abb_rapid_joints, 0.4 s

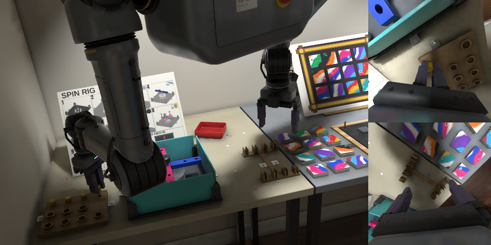R joints 56 78 -120 139 -42 -49 21, 124 -300 130, 0 0 -100, -94 -33 0, 94. L joints -9 0 -4 99 3 -90 26, 376 224 41, 0 0 -100, -42 91 0, 16. Torso joints 586. Base. Camera -539 500 645, 75 -51 -42, -60 -79 -11
T_ROB_R: MoveAbsJ [55.6,77.9,-120.4,139.5,-41.7,-49.2,21.3], vmax, fine, tool0;
T_ROB_R: g_MoveTo 94.0;
T_ROB_L: MoveAbsJ [-9.3,0.4,-4.1,99.2,3.3,-90.0,25.5], vmax, fine, tool0;
T_ROB_L: g_MoveTo 16.5;
Set_torso [586.2];
Set_base [0.0,0.0,0.0];

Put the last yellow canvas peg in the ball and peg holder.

T_ROB_L: MoveAbsJ [-9.1,0.3,-4.0,97.5,3.3,-88.5,25.4], vmax, fine, tool0;
T_ROB_L: g_MoveTo 0.5;
